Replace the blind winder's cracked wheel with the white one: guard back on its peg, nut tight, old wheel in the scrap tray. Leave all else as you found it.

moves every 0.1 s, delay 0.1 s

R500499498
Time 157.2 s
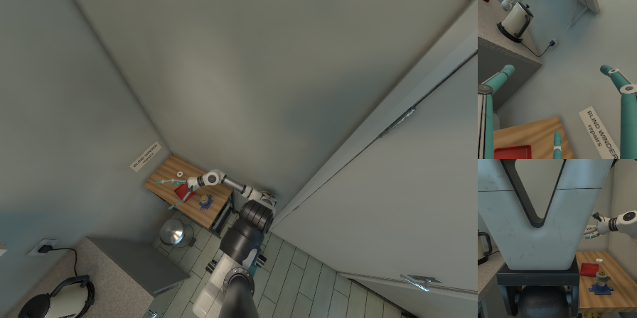C557 R396724337405522479473472592175t500404700i583548700m417548700e544737322

B500505500
B499516500
B497531500
B495545500
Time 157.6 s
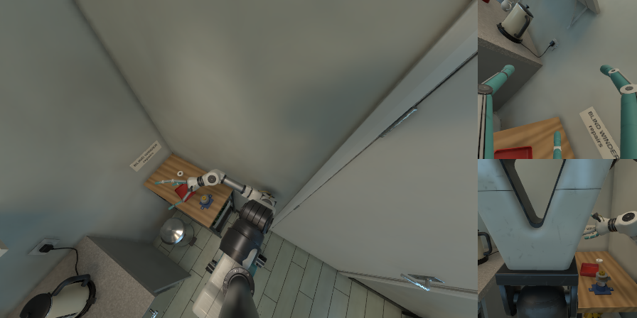C558 R395724335405522479473472592175t500404700i583548700m417548700e542737320

B495555500
B495559500
R498498496 B495556500
B495547500
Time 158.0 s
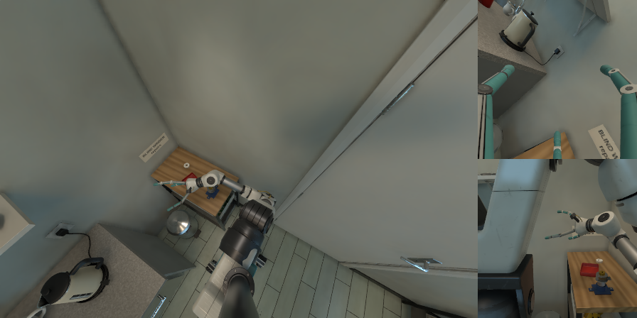C557 R395723334405522479473471592175t500404700i583548700m417548700e543738323

B496535500
B498520500
B500506503
B503500513
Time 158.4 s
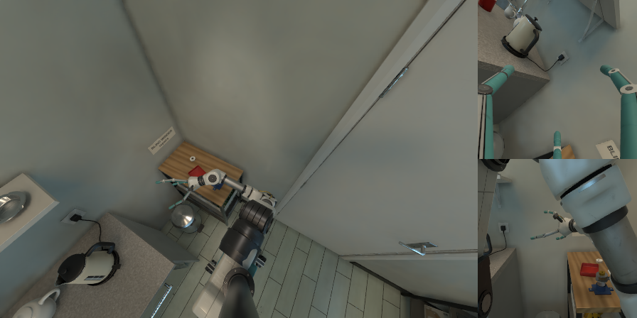C556 R398723340405523479473471592175t500404700i583548700m417548700e547737328

B505502528
B508507543
B511511556
B513513566
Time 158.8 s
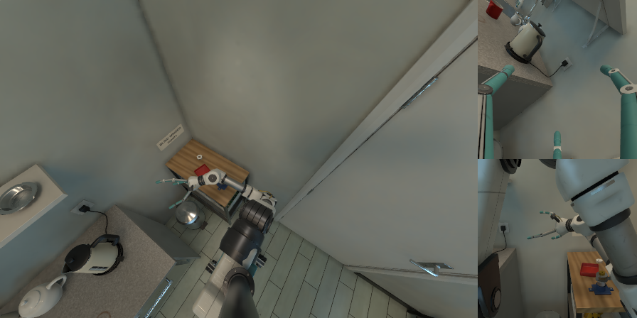C557 R396724337405522479473472592175t500404700i583548700m417548700e545737320

B513513570
B513512570
B513509565
B511507556
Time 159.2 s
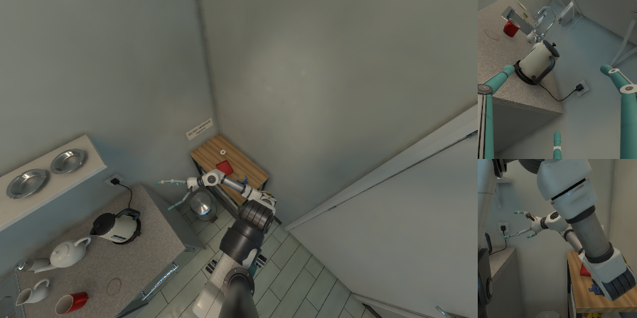C557 R396724336405522479473472592175t500404700i583548700m417548700e547738321

B508505544
B505504529
hold
hold
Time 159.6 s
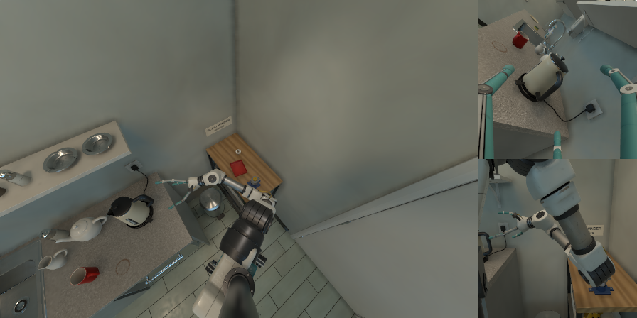C557 R397724337405522479473472592175t500404700i583548700m417548700e545737322

hold
R506500500498501498500t500505500i495497500m505497500 B500500501
R512501502495502495500t500511500i491495500m510495500
R525502505489505489500t500512500i490494500m510494500
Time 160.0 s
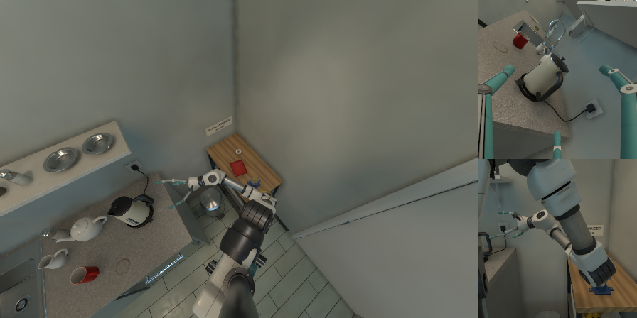C557 R397724337405523479473473593172t500407700i580546700m420546700e544737322

R540504509483509484500t500511500i491495500m509495500
R557506514476514477500t500511500i490495500m509494500e547472513
R571509519470520472500t500511500i490495500m509494500e555466511
R583510522464527468500t500511500i491495500m509495500e559462506
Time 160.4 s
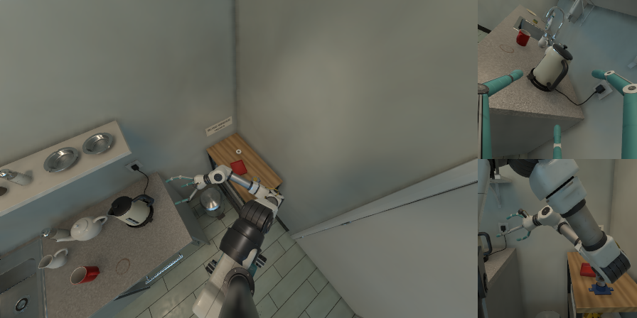C557 R410727341408536483480496598141t500423700i567539700m433538700e554732325

R591512524460533466500t500511500i491494500m510495500e558461501
R594513525459540466500t500511500i491494500m510495500e553464494
R593514525459545467500t500511500i490494500m510494500e546468489
R590515524462549469500t500511500i490494500m510494500e539474485
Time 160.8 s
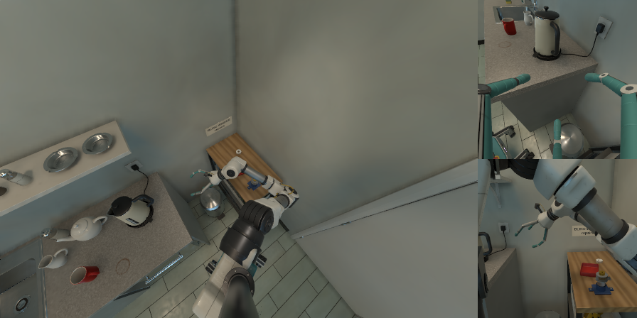C557 R439733350422562492521538590114t500437700i555532700m445532700e571721326

R586515523464552472500t500511500i490494500m510494500
R582515522467556475500t500511500i490494500m510494500
R579515521469558478500t500512500i490494500m510494500
R575515520472560480500t500512500i490494500m510494500
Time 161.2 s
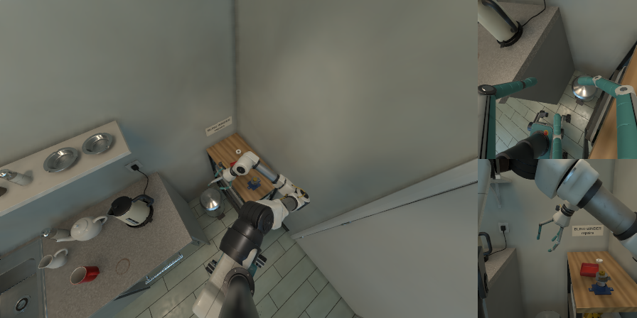C557 R467739358442581503574551543085t500452700i543524700m458524700e582714320

R571515519474562483500t500512500i489494500m510494500
R567516518477563485500t500512500i489494500m511494500
R563516518480564487500t500511500i489494500m511494500e503506479
R559516516482565489500t500506500i495497500m505497500e506500483
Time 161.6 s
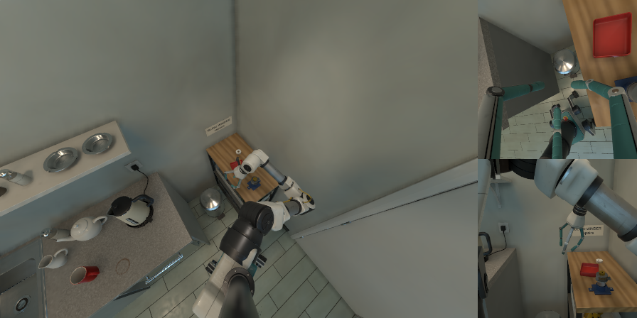C557 R491745365462592510588539473054t500468700i530517700m470517700e587712313

R554515515484566491500t500504500i495497500m505497500e508497487
R550515514486566493500t500507498i492495498m508495498e512490491
R547514514488566495500t500501500i498499500m502499500e510491492
R543514513489566496500t500499500e506496492
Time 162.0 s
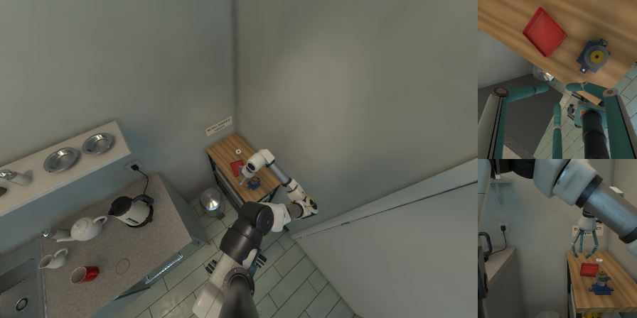C557 R510750370479597513549522416035t500476699i521512699m479512699e589712308

R539513512491567498500e505496494
R535513510492567499500e505495496
R531513509493567499500e504496498
R528513509493567500500e504494502
